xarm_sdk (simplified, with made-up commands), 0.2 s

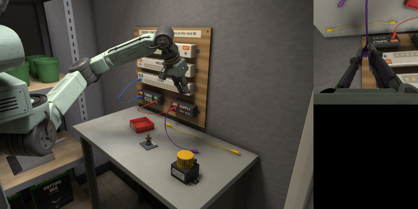R 807 -115 1057, 48 -4 -88, 14 99 4, 13. Base. Camera 80 -639 1323, 68 64 -35, 68 -73 -2
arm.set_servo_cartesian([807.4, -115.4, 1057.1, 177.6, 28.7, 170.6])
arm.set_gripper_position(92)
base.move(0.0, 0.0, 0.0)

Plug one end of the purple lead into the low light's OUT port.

arm.set_servo_cartesian([810.2, -66.2, 1038.1, 179.3, 27.1, 175.4])
arm.set_gripper_position(0)
base.move(-0.1, 0.0, 0.0)
